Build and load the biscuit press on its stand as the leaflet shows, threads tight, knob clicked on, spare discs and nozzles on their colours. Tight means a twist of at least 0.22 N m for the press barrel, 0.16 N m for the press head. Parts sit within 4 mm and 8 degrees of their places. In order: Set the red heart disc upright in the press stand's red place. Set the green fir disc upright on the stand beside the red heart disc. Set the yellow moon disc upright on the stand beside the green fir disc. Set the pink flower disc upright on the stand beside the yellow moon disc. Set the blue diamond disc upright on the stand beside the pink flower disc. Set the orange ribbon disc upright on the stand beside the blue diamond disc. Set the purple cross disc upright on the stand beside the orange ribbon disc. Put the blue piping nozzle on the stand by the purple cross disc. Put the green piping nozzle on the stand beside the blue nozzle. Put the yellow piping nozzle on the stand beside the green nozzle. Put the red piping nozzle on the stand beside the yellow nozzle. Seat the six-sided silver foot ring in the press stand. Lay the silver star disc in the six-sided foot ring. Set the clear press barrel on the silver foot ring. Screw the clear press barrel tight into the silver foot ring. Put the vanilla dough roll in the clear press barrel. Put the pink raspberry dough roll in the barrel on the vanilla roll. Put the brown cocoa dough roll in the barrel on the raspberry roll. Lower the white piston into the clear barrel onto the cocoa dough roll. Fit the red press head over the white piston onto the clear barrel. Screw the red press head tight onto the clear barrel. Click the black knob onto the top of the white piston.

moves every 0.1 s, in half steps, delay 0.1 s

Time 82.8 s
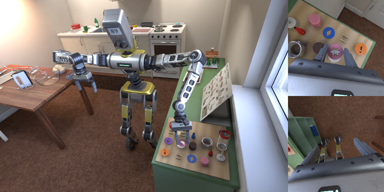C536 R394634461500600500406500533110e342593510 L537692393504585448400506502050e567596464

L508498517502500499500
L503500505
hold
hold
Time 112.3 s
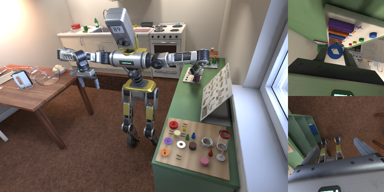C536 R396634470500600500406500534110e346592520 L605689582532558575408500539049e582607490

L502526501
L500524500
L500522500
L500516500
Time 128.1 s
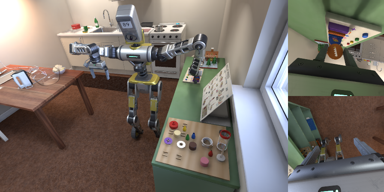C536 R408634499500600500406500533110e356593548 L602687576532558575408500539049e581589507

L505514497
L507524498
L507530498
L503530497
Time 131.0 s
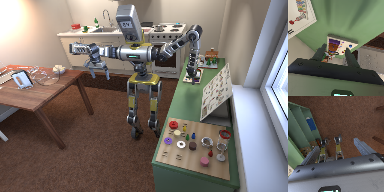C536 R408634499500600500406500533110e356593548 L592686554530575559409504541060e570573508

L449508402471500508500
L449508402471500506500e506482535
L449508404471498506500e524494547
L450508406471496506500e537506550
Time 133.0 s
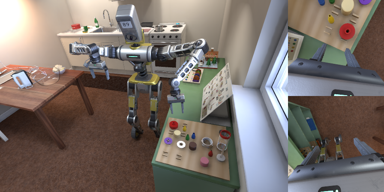C536 R408634499500600500406500533110e356593548 L539690453507594467401511512060e583596505

hold
hold
B505500500
B517500500
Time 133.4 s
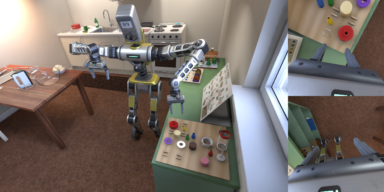C536 R408634499500600500406500533110e356593548 L538690452506594466401511512060e583596504

B532500500
B540500500
B538500500
B525500500
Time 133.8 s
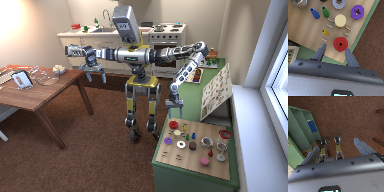C536 R403635486500600500406500533110e353593537 L534690439506594467401511512060e579597494

hold
hold
hold
hold
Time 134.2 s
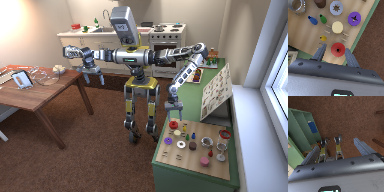C536 R402634482500600500406500533110e350593531 L532690435506594466401511512060e577596487

hold
hold
hold
hold
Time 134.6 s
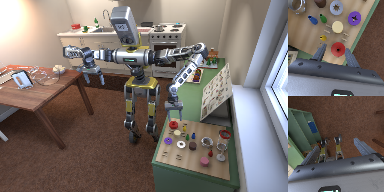C536 R402634482500600500406500533110e351593531 L532690435506594466401511512060e577596488

L494500486498498501500
L484500468493496504500
L474500440486494506500
L465498419479492508500
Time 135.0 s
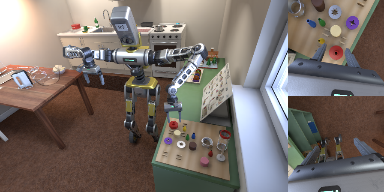C536 R402634482500600500406500533110e350593531 L530690431505593463401509510060e576597486

L458498407476490510500
L456498406476490512500
L461498418478492510500
L468496437483494508500
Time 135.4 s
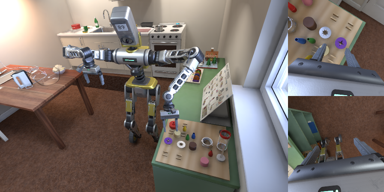C536 R402634482500600500406500533110e350593531 L522690413502587450400504502060e566597475

L480496461488496505500
L493498481e486500490
Le496494499
L501498498
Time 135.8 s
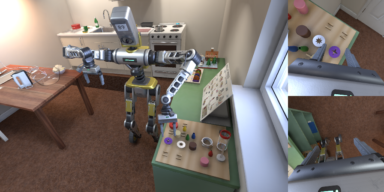C536 R402634482500600500406500533110e350593531 L518690404501582443400501499060e561598470

hold
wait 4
L501500502
hold
hold
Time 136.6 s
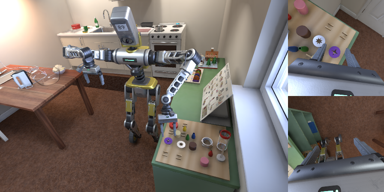C536 R402634482500600500406500533110e350593531 L518689404501582443400500499060e561598470

hold
L498508499500502500500
L498516501499506502500
L498530501499510502500
L496538501500512500500
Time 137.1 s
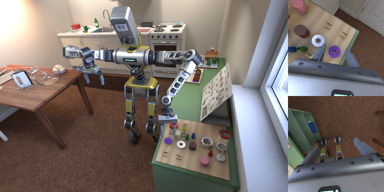C536 R402634482500600500406500533110e350593531 L518692404499582443400500502060e561599470

L496542501500512500500e487516486
L498540501500508500500e484512485
L499530502500504500500e487512488
L500518500
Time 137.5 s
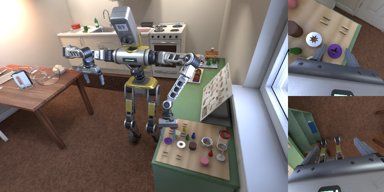C536 R402634482500600500406500533110e350593531 L517700404495582443400500509060e559602467

L500510500
hold
hold
L500500500
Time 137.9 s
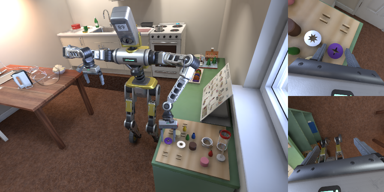C536 R402634482500600500406500533110e350593531 L517702404495582443400500509060e558604466

L500500500500500500497
hold
L500500500500500500497
hold
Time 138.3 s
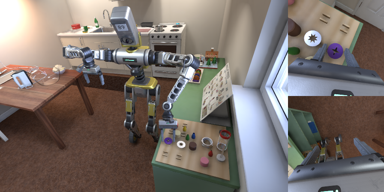C536 R402634482500600500406500533110e350593531 L517702404495582443400500509054e558604466

L500500500500500500497
hold
L500500500500500500497
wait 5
L500492500
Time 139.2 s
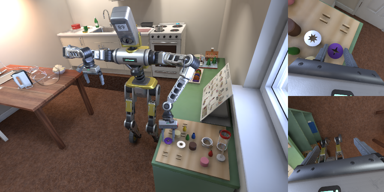C536 R402634482500600500406500533110e350593531 L517702404495582443400500509050e558604466

L502480501
L506464508502500499500
L513454520505502497500
L529462544510504493500
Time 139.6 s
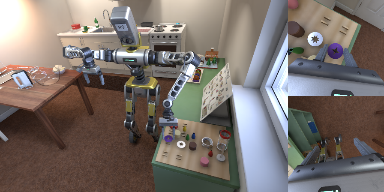C536 R402634482500600500406500533110e350593531 L518698405495582443400500510050e559600468

L547478568517504486500
L559490584522506483500
L564498594524506482500e512450539
L566500596524506482500
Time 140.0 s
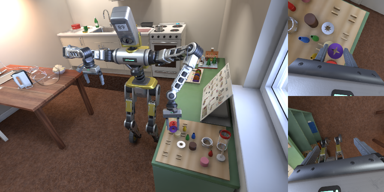C536 R402634482500600500406500533110e350593531 L528692421501589455401508514050e564591476

L568500597525506480500
L566500594525508480500
L564498594524508482500e481448524
L564498596526506483500e488458526
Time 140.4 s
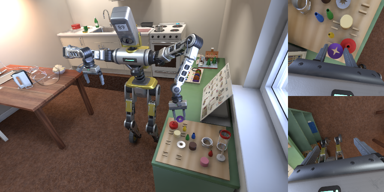C536 R402634482500600500406500533110e350593531 L542692441511595470404518522050e565580484

L563498599526504483500e501472532
L557500604527504485500e512482537
L552500609529504487500e506480531
L549498610531502488500e506484529
